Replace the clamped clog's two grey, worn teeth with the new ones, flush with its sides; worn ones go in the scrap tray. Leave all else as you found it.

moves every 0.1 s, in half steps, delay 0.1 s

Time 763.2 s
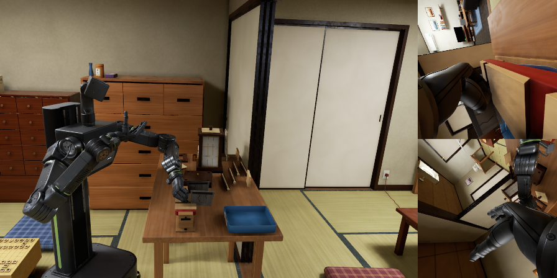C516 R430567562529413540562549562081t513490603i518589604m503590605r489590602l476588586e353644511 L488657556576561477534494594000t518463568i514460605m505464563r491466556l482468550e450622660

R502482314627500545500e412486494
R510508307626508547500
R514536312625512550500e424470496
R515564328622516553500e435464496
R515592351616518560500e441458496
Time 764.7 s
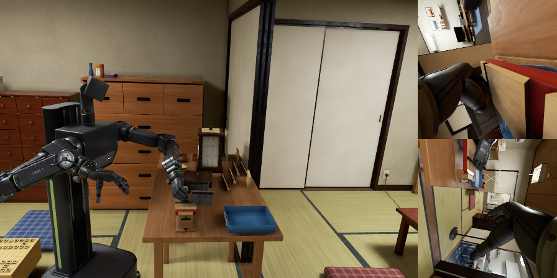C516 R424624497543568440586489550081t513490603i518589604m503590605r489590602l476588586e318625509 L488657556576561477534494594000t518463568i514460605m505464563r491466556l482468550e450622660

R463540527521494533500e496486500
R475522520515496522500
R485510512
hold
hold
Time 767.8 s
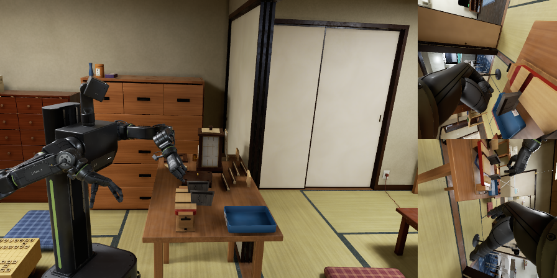C516 R417632501530582451585500552081t513490603i518589604m503590605r489590602l476588586e317623509 L482630555560580503496500600000t518463568i515460605m505464563r491466556l482468550e447606650

hold
hold
hold
B503497500
B509489500
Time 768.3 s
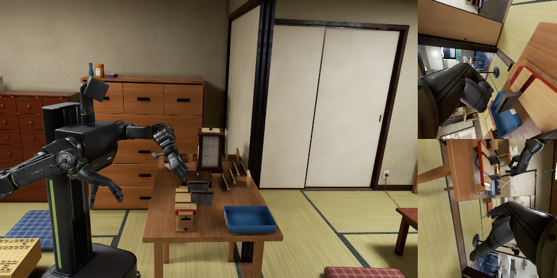C516 R417632501530582451585500552081t513490603i518589604m503590605r489590602l476588586e317623509 L482629555557582504492500600000t518463568i515460605m505464563r491466556l482468550e446605649

B518478500
B526468500
B532461500
B537455500
B540451500
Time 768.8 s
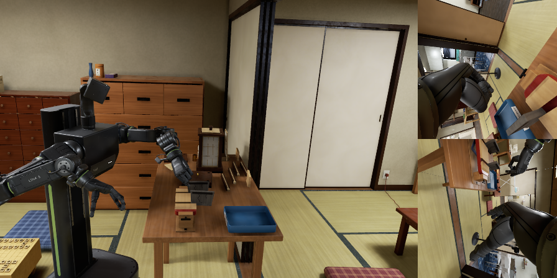C516 R424632483530582451585500552081t513490603i518589604m503590605r489590602l476588586e323623494 L489629537557582504492500600000t518463568i515460605m505464563r491466556l482468550e452605633

B541450500
B540452500
B538455499
B533460499
B527467500
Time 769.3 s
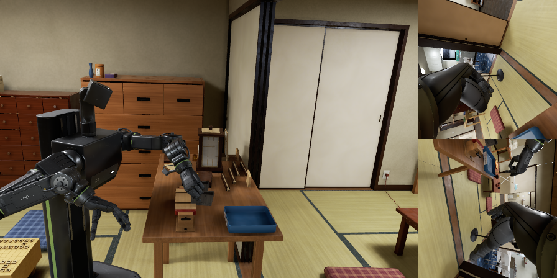C516 R436632452530582451586500552081t513490603i518589604m503590605r489590602l476588586e335623463 L501629506557582504492500600000t518463568i515460605m505464563r491466556l482468550e464605603

B519476500
B511487500
hold
hold
hold
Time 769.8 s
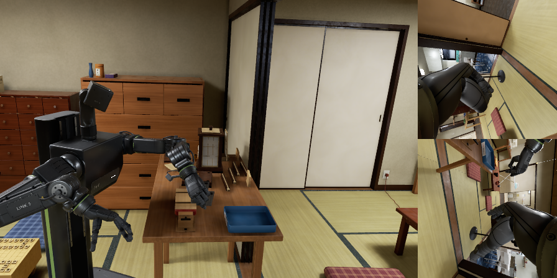C516 R440632442530582451585500552081t513490603i518589604m503590605r489590602l476588586e340623450 L505629496557582504492500600000t518463568i515460605m505464563r491466556l482468550e469605590

hold
hold
hold
hold
hold
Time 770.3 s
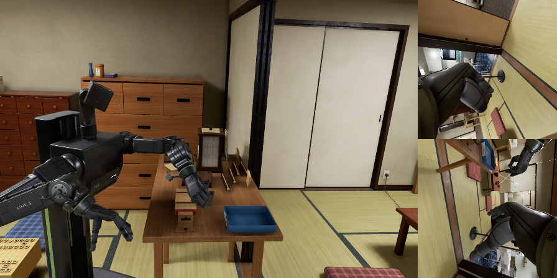C516 R440632442530582451585500552081t513490603i518589604m503590605r489590602l476588586e340623450 L505629496557582504492500600000t518463568i515460605m505464563r491466556l482468550e469605590

Lt500500501i499498501
Lt499501513i499487503m500499508
Lt497514531i500472504m499493525
Lt496538534i504460500m499470539l500499500
Lt496542522i504467498m500454532
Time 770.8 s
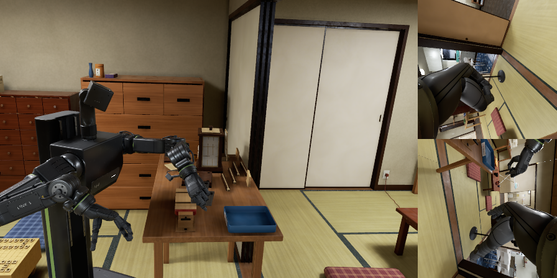C516 R440632442530582451585500552081t513490603i518589604m503590605r489590602l476588586e340623450 L505629496557582504492500600005t516469590i514442608m504461581r491466556l482468550e469605590

Lt498533505i505481497m501457516l501500500
Lt499516499i503487497m502474503l501500500
Lt500507498m501488499
Lt500503499
Lm500498500
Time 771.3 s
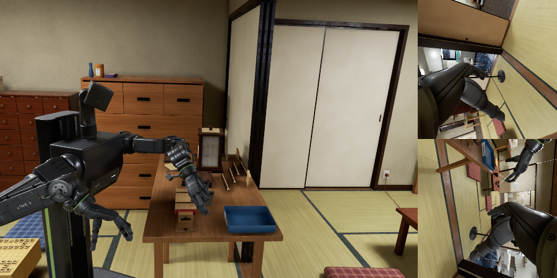C516 R440632442530582451585500552081t513490603i518589604m503590605r489590602l476588586e340623450 L505629496557582504492500600081t513510603i519413605m505411605r491466556l482467550e469605590

L498500511t500491501i500505500m500506500
L495502532t500485501i500511500m500512500
L492504560t500484501i500511500m500512500
L489506591t500487500i501507499m500512500
L487508614t500487500i501508499m500512500
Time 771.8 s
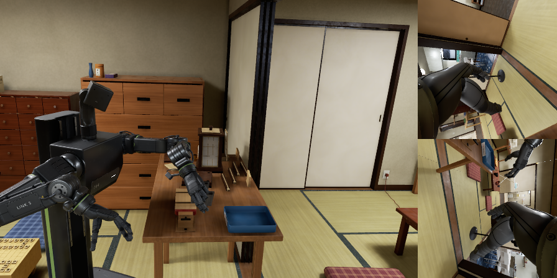C516 R440632442530582451585500552081t513490603i518589604m503590605r489590602l476588586e340623450 L504629502558582504492501600059t513495604i519424606m505422605r491466556l482467550e471606595

L485510627t500493500i500511500m500512500
L484512630t500494500i500512500m500511500e517508622
L485512631i500505500m500505500e509512627
L485512631501498504500t500497500i500504500m500503500e499510624
L485512631t500492499i499505499m500504499r500500499
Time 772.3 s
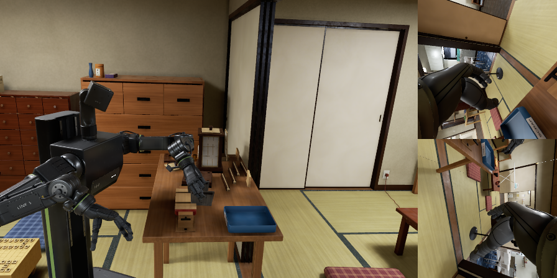C516 R440632443530582451585500552081t513490603i518589604m503590605r489590602l476588586e340623450 L501632528558581504492501600035t513484604i520437605m505437605r491466556l482467550e476609620

L485512631t499500500i500502500m500501500
L485510631t500492498i500505499m500505499
L483510632t500502500i500499500m500499500
L485512631
L485512627
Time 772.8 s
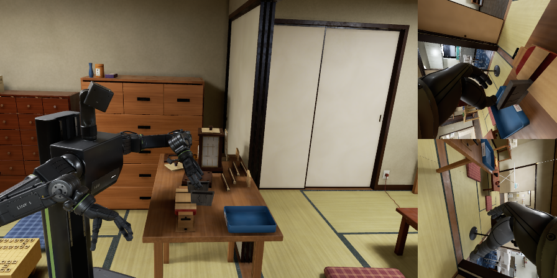C516 R440632443530582451585500552081t513490603i518589604m503590605r489590602l476588586e340623450 L498634556557582504492501600026t513479604i520441605m505441605r491466555l482467550e472612648

L487510620e436500611
L488508605
L488506583
L492506558
hold
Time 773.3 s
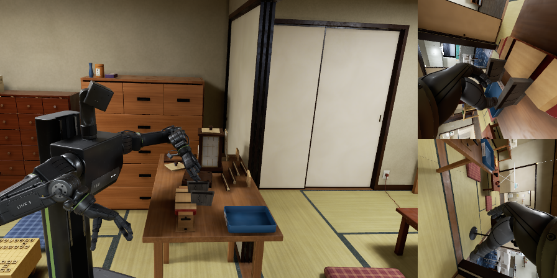C516 R440632443530582451585500552081t513490603i518589604m503590605r489590602l476588586e340623450 L495637579557582504492501600030t513482604i519439605m505439605r491466555l482467550e459613671

L499500513
hold
hold
hold
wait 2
L503516501
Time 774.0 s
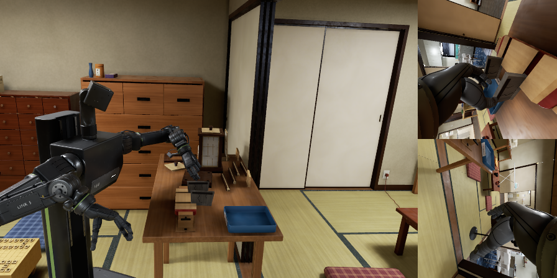C516 R440632443530582451585500552081t513490603i518589604m503590605r489590602l476588586e340623450 L495637581556582505492500600030t513482604i519439605m505439605r491466555l482467550e456613674

L506534500
L509546501
L511550502t500498500i500501500m500502500
L511548502t500496500i500504500m500504500
L509546501
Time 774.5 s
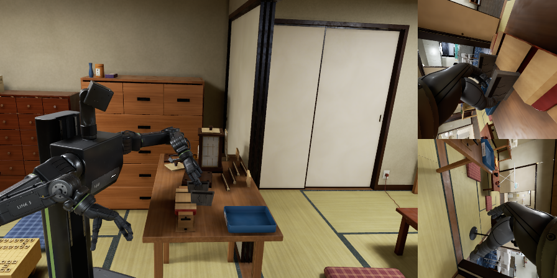C516 R440632443530582451585500552081t513490603i518589604m503590605r489590602l476588586e340623450 L497645581556583505492500600029t513481604i519440605m505440605r491466555l482467550e456616674

L504532500t500497500i500503500m500504500
Lt500497500i500503500m500504500
Li500503500m500504500
L499500503t500497500i500504500m500504500
Lt500497500m500504500
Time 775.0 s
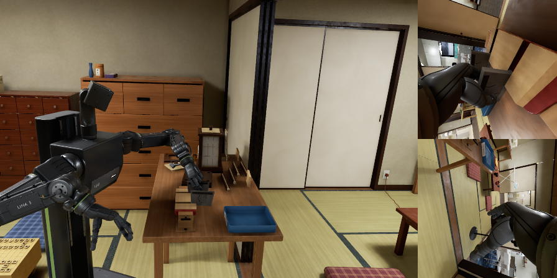C516 R440632443530582451585500552081t513490603i518589604m503590605r489590602l476588586e340623450 L498650581556582505492500600018t513476604i519445605m505446605r491466555l482467550e455618674

Lt500497500i500504500m500504500
Lt500497500i500504500m500502500
Lt500497500m500499500
Lt499497500i500499500
Lt499497500
Lt499500500i500501500
